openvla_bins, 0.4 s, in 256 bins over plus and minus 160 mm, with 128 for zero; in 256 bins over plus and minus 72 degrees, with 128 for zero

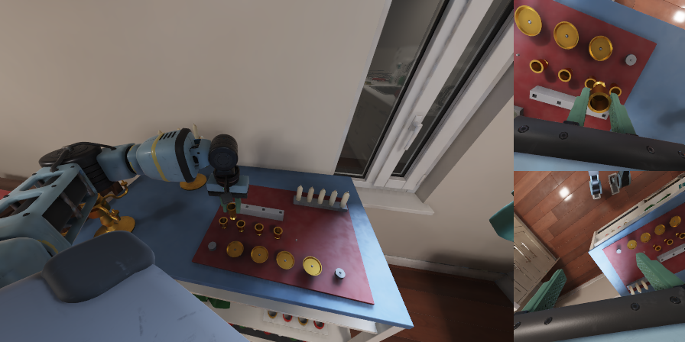R 251 57 108, 0 80 60, -86 -30 40, 110. L -80 119 547, 1 80 61, -99 -6 9, 30. Base. Head 30 36. Camera 590, 0 -80 -59

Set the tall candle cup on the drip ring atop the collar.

128 128 128 128 128 128 255 54 111 122 128 111 114 0 128 128 128 128 128
